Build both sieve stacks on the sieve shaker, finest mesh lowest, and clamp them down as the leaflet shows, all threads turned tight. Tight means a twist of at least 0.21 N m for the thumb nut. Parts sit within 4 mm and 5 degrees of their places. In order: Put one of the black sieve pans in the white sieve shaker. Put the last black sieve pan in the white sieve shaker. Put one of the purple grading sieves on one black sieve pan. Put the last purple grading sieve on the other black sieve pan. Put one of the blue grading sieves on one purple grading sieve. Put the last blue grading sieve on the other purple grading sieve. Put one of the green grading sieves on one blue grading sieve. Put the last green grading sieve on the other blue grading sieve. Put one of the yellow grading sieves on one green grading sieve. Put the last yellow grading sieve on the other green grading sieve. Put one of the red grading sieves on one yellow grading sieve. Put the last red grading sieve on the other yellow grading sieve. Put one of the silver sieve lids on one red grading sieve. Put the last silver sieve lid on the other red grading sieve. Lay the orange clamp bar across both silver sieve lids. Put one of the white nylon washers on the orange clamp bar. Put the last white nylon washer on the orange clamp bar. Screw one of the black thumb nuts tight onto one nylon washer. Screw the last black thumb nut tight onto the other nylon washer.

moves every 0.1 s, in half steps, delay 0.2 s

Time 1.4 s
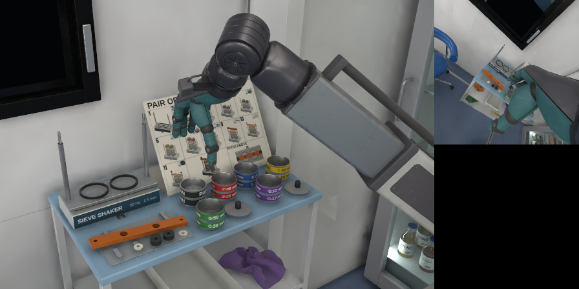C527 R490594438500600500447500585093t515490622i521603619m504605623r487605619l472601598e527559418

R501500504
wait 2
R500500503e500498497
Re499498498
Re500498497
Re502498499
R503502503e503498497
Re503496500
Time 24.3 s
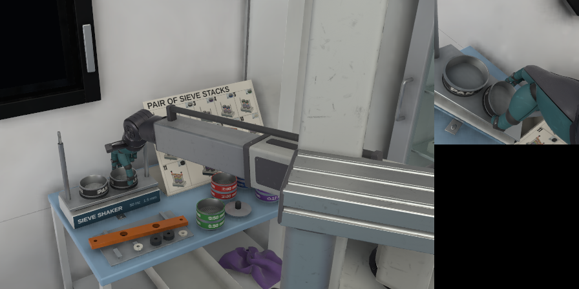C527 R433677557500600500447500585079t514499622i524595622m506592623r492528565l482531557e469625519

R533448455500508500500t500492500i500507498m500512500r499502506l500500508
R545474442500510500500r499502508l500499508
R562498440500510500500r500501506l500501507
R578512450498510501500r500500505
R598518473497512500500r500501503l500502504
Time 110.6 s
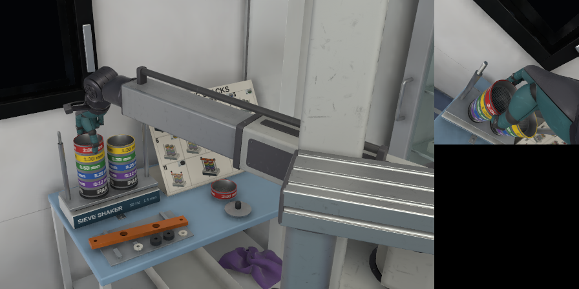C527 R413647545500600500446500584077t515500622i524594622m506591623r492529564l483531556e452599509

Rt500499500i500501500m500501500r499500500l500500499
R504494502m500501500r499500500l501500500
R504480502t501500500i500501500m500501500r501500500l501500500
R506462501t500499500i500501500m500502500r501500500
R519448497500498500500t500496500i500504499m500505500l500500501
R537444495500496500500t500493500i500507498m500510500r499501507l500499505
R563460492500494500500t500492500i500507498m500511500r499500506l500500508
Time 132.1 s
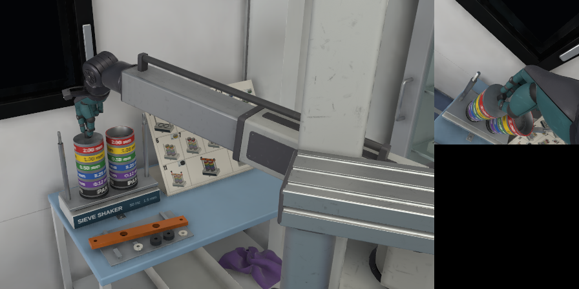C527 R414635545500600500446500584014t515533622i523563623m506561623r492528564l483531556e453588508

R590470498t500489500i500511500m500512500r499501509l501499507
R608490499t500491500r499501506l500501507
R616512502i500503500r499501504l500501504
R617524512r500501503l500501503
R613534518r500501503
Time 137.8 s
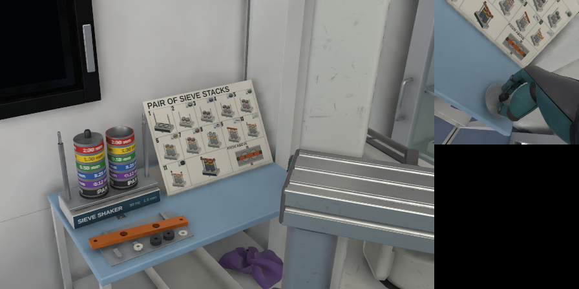C527 R567696574500600500446500584021t515530622i524566623m506565623r492531578l482532570e585639528

Rt499500500i500497500m500496500
Rt500503499i500501500m500498499
Rt501510496i499498499m500494497r500499497l501500498
Rt502517493i499494498m500492496r500499496l501499496
R498490501t501512496i499496499m500494497r500499496l502499496
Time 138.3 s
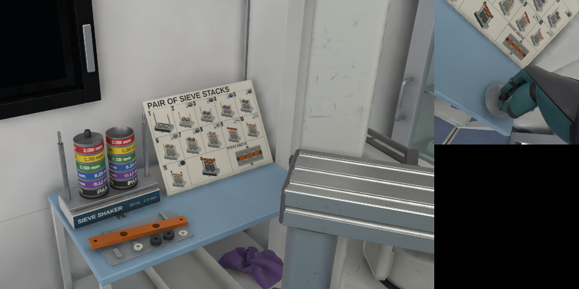C527 R567695574500600500446500584012t515534622i523561623m506560623r492531578l482532570e585639528

R494472499t501510496r500499496l502499496
R474458493r500499496l501499496
R449450485r500499496l501499496
R425446482t500511496i499494498m499493497r500499496l501499496
R413446476t500513495i499493498m499492496r500499496l501500497
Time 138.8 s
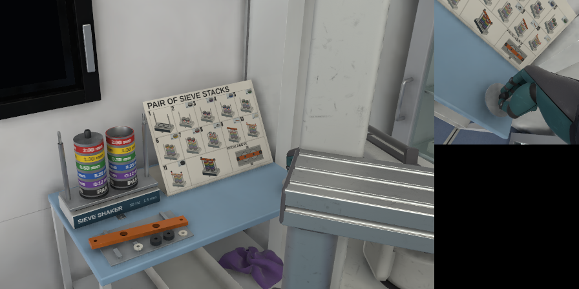C527 R561688572500600500446500584011t516535621i523562623m507560623r492529572l484530563e581633527

R406446474t500515494i499492498m499491496r500499496
R404446476r500499496l500501498
R404448476r500500496
R404448476l500501499
R404448476
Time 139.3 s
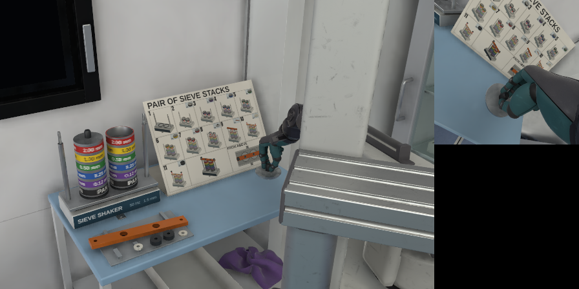C527 R537674566501600500446500584010t516535621i523561622m506559622r492528567l484530558e560622520

R404446476r500500497l500500499
R403448474
R403448474
R404448476
R406446477
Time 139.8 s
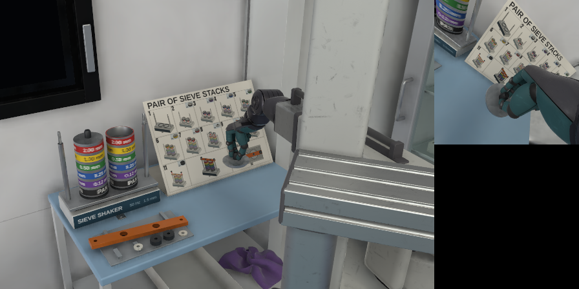C527 R511661559501600500446500584010t516535621i523561622m506559622r492528565l483531556e539611515

R404446476
R404446476
R404448476
R404448476
R404448476
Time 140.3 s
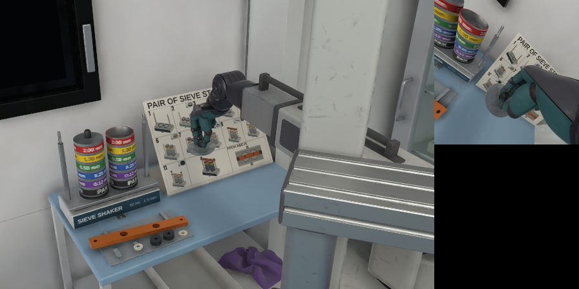C527 R486647552501600500447500584010t516535621i523561622m506559622r492528565l483531556e518599510

R404448478
R402450482
R399454491
R397462505
R399470522t500514495m500492497r500501498
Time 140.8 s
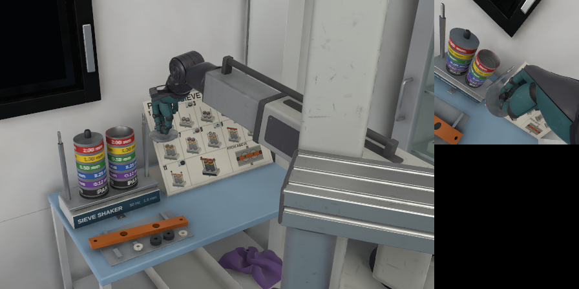C527 R460635547501600500447501584010t516535621i523561622m506559622r492528565l483531556e494588508

R406484537
R416496546
R435510544
R460520530
R483518517
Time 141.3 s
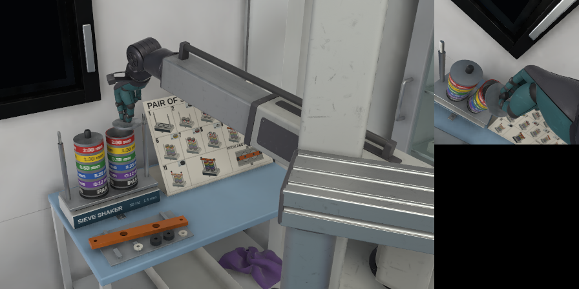C527 R436632555501600499446501584010t516535621i523561622m506559623r493529564l483531556e472585517

R498508507
hold
hold
hold
hold
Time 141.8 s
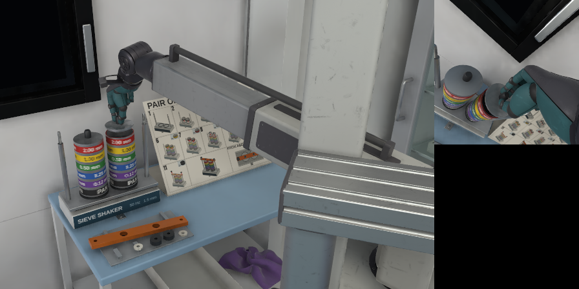C527 R433635557500600500446500584010t516535621i523561622m506559623r493529564l483531556e469588519

hold
R503498503
hold
R503498503
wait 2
R501504502
R503510500
R503516500
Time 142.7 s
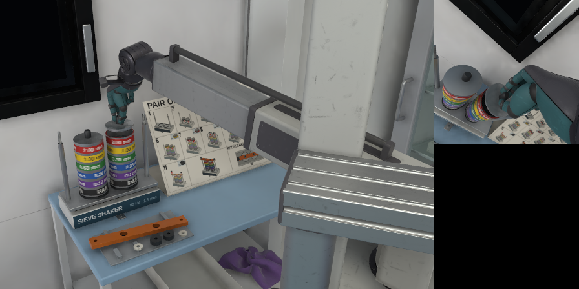C527 R433635558500600500446500584010t516535621i523561622m506559623r493529564l483531556e469588519

R503516500
R503514500
R503512500
hold
hold
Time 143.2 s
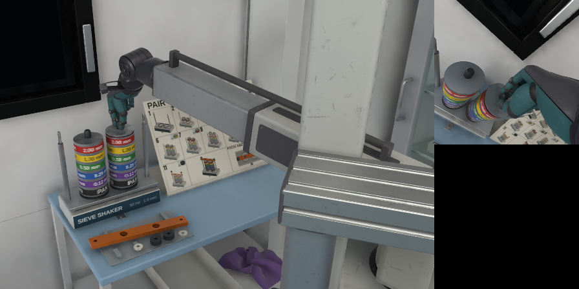C527 R433639557500600500446500584010t515535621i523561622m506559623r493529564l483531556e469592519

hold
Rt500507498i500496499m500496498
Rt500499500i500499500m500499500r500500501
R501496502i500501500m500501500r500500501
R501492502r500500499
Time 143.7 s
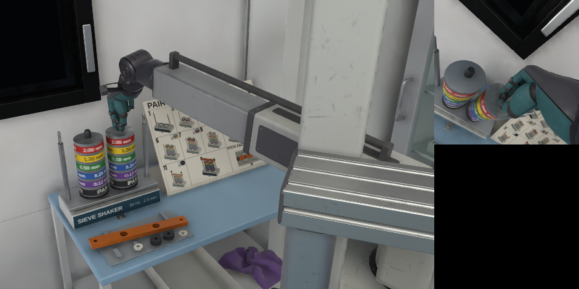C527 R433640557500600500446500584011t515534622i524561622m506560623r493529564l483531556e469592519

R503478500t500500499i500501500m500501500r500500499
R505462496t500499500i500501500m500501500
R503450479t500495500i500505500m500506500r500500501
R504450458t500492500i500510500m500510500r499501505l500500505
R506472438500502500500t500489500i500513500m500512500r499501506l500499507
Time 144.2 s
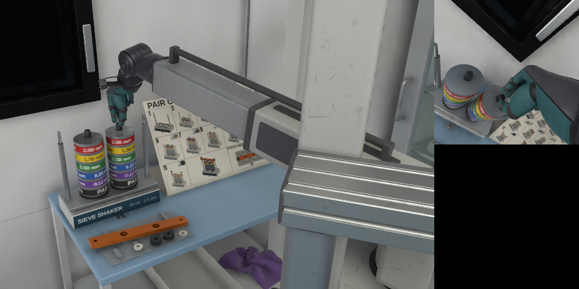C527 R433633555500600500446500584017t515531621i524564623m506563623r493529564l483531556e470586517

R510500424500504500500t500489500i500513500m500512500l499501507
R517532421500504500500t500488501i500512500m500511500r500500506l500501505
R527554423m500508500r500500505
R533572431497504500500t500495500i500503500r500500504l500501502
R537580435497504500500i500499500r499502504l500501506
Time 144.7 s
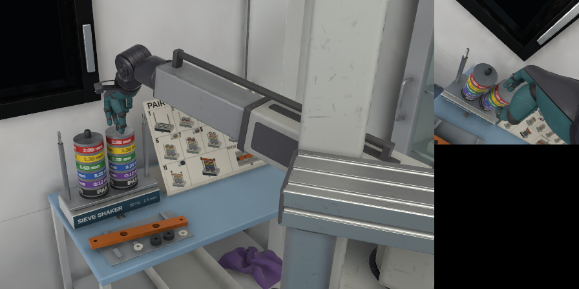C527 R436635537500600501449499586052t515515622i524583623m506581623r492530574l483531565e474589499

R538586440500504500500
R539588444500504500500i500499500
R536590447
R534592451499504498500
R529596457499504498500
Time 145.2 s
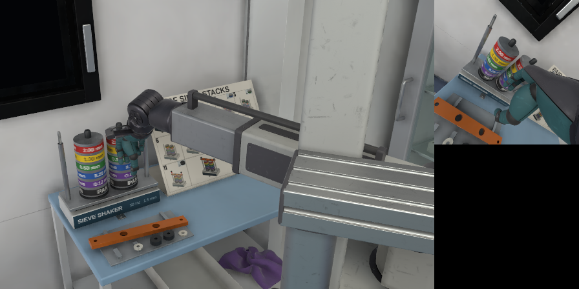C527 R445658521500600500452500587054t515513622i524582623m506582623r491532579l482532570e483608484

R524600467500504500500
R518596477
R513588487498502501500
R506570495
R504548499499502498500
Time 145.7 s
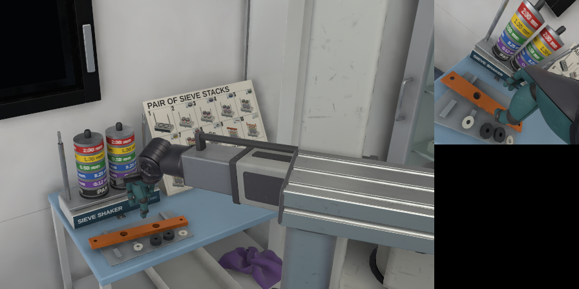C527 R451683513500600500454500589054t515513622i524582623m506582623r491532579l482532570e487629476

R503524500
hold
hold
hold
hold
hold
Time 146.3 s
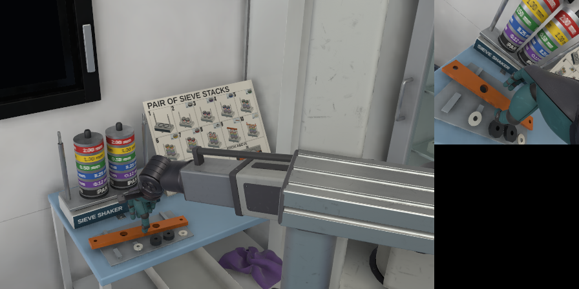C527 R451690513501600500455501589054t515513622i524582623m506582623r491532579l482532570e487634476

hold
R501498502
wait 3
R501516502500498500500
R501534502
R501538502498498501500
R501528502
R501516502
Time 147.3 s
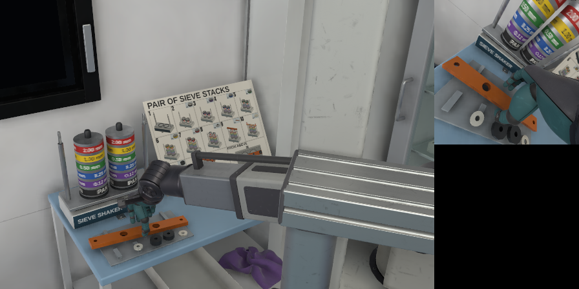C527 R450695513501600499454501589054t515513622i524582623m506582623r491532579l482532570e487639477

hold
hold
hold
Rt500503500i500497500m500496500
Rt500506500i500493500m500493500
Rt500509500i500491500m500490500
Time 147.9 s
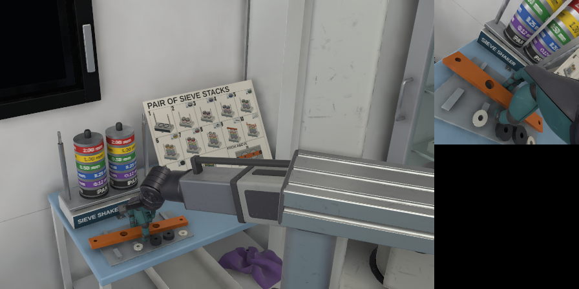C527 R450697513500600499454501589053t515513622i524581623m506581623r491532579l482532570e487641477

Rt500509500i500490500m500489500
Ri500489500m500489500
Rt500504500i500494500m500494500
Rt500498500i500498500m500498499
Rt501510497i499494499m500494497r500499497l500500499
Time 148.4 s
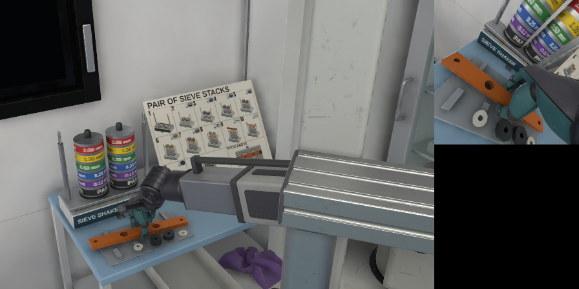C527 R450697513500600499454501589031t515522622i524568623m506568624r491532579l482532570e487641477

Rt502522493i498489497m499488495r500499496l501499497
Rt503529489i498485496m499485494r500499496l502499496
R503488503r500499496l502499496
R501470504t503529489i498484496m500484494r500499496l502499496
R496446511r500499496l501499496
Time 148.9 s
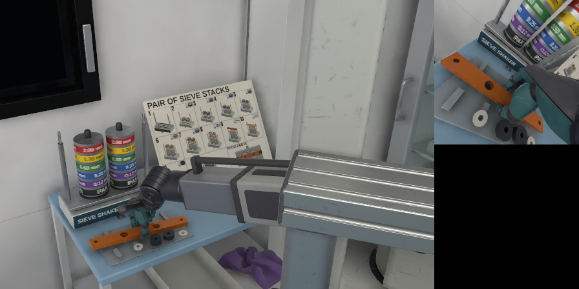C527 R450697513500600499454501589028t515524621i523567623m506567623r491530575l483531566e487640477

R488426520502498499500r500499496l501499496
R480412529r500499496
R477406535502496499500r500499496l500500498
R474404537r500499496
R474402537502496499500
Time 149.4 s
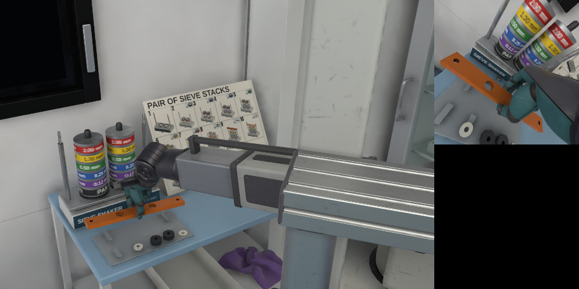C527 R447679518501600500452501588028t515524622i523567623m507567623r492529570l484529560e483625482

R475402539r500500496l500501499
R475402539502496499500
R474402540
R474402540501496502500i499484496m498484494r500500497l500501499
R474404540501496502500
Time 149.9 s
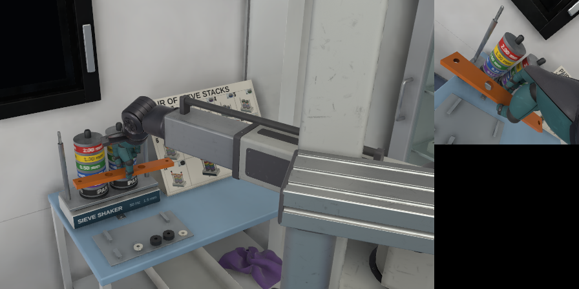C527 R439654528503600501450501586028t515524622i523567623m507567623r492528567l483530558e476604491

R473406543502496499500
R470412548r500500497
R468424552502498499500
R467444554
R466468557503498500500
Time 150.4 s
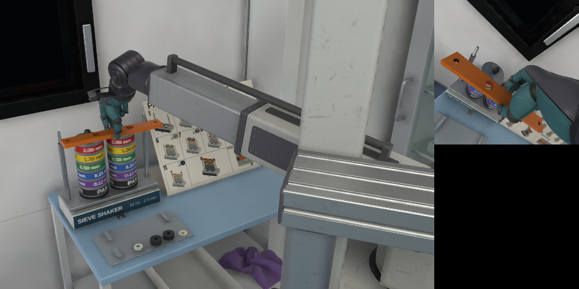C527 R431631539504600502447501585028t515524622i524567623m506567623r492528564l483531556e467585502

R470488551
R478500542
R486504527
hold
hold
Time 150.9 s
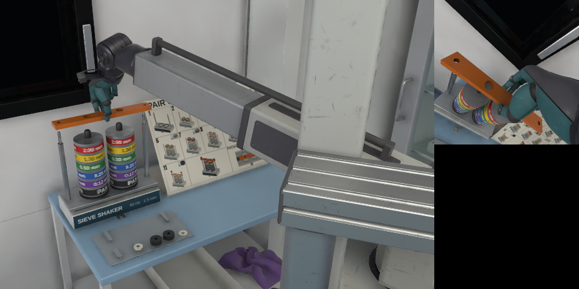C527 R424628551504600503446500584028t515524622i524567623m506567623r492528564l483531556e459582512

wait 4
R504498502
hold
hold
hold
R501498502
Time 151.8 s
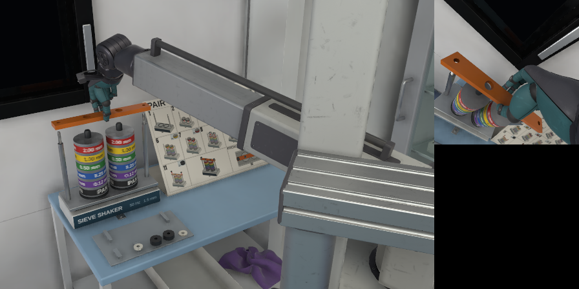C527 R424628551504600503446499584028t515524622i524567623m506567623r492528564l483531556e459582512

R501504502
R500508503
R500510503
R500508503
R501508502
R503508503502500499500
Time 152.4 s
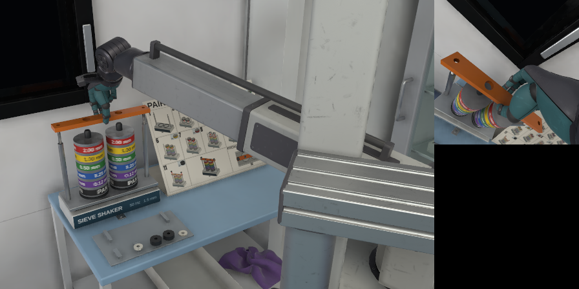C527 R423631551504600503446500584028t515524622i524567623m506567623r492528564l483531556e459584513

R504508502
R503508500
R503508500
R501510502
R504510502
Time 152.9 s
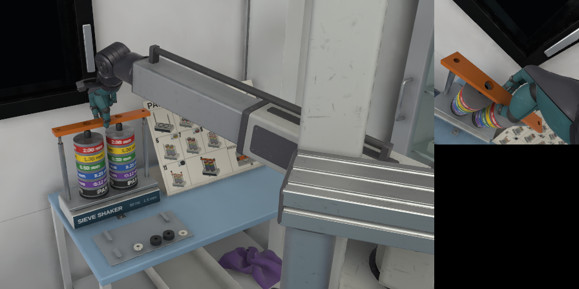C527 R423634551504600504446499584028t515524622i524567623m506567623r492528564l483531556e458587512

R504510502
R504508502
R501508502
R501508502
R503508500
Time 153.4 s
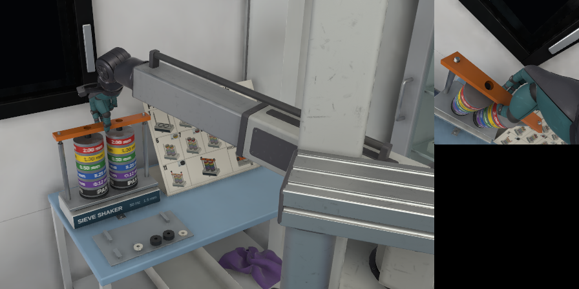C527 R423637551504600504447499584028t515524622i524567623m506567623r492528564l483531556e458590513

R503508500
R503510500i497483496m500484494l501500501
R503510500
R504508502
R504504502
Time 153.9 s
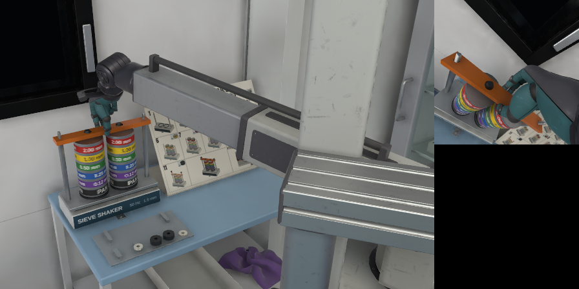C527 R423640551504600504447499584028t515524622i523567623m506567623r492528564l483531556e458593512

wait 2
Rt501515496i499491498m500492497r500500499
Rt500501500i500501500m500501500r499500500l500500499
R503500503t500499500r499500500l500500499
R501496502r500500499l500500501
R503482500t500500499i500501500m500501500r501500500l500500501
R504464499t500500499
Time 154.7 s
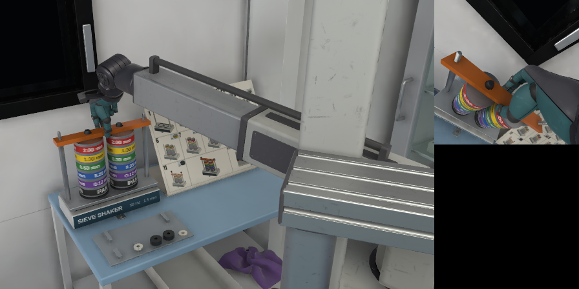C527 R423640551504600504446499584032t515522622i523569623m507569623r491528564l483531555e458593513

R508448488498492501500t500496500i500505500m500505500r500500501
R514446476498482501500t500494500i500508499m500507499r499501505l500500505
R522466458497476500500t500497501i500506500r499501506l500500509
R526492444497472500500t500500501r499503507l500501510
R530520433498468501500r500502507l500500504
